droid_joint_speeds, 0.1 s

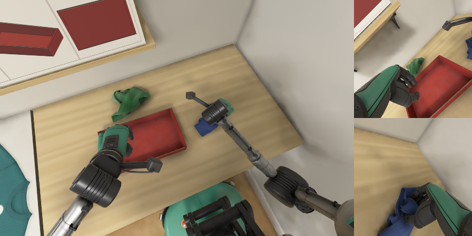R joints 27 1 -24 99 -25 -111 72, 498 -151 26, -6 5 -100, 50 -86 -8, 40, tips 15 19 125, 21 74 126, 4 74 125, -13 75 122, -27 77 109. L joints 66 72 -59 132 53 -68 50, 467 192 178, 7 -2 -100, -97 21 -8, 18, tips 15 -30 124, 21 -63 125, 4 -63 125, -13 -64 122, -28 -66 109. Torso joints 240. Base. Camera 300 103 676, 35 -14 -93, -38 -93 0

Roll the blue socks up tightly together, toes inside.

[0.05, -0.01, 0.05, -0.05, 0.05, -0.02, -0.05, 0.69, 0.000, 0.010, 0.000, 0.000, -0.014, 0.000, 0.000, 0.000, 0.000, 0.000, -0.014, 0.000, 0.000, 0.000, 0.000, 0.00, 0.01, 0.00, 0.00, 0.00, 0.01, 0.00, 0.81, 0.000, 0.000, 0.000, 0.000, 0.000, 0.000, 0.000, 0.000, 0.000, 0.000, 0.000, 0.000, 0.000, 0.000, 0.000, 0.000, 0.000, 0.000, 0.00]
